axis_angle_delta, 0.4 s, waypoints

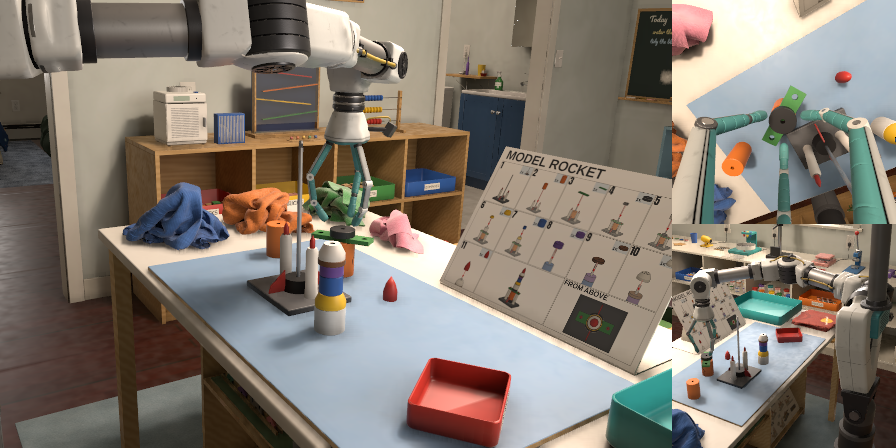R 698 -91 129, 0 1 -100, -85 -53 0, 59, tips 0 -36 200, 31 18 199, -31 18 199. Camera -2 -1073 456, 55 79 -27, 83 -56 4

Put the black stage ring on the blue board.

position: 0.1 0.3 -2.8; rotation: -0.16 -0.01 0.99 1.7; gripper: 5.9; thumb: 0.0 -0.1 0.0; index: 0.0 0.0 0.0; middle: 0.0 0.0 0.0
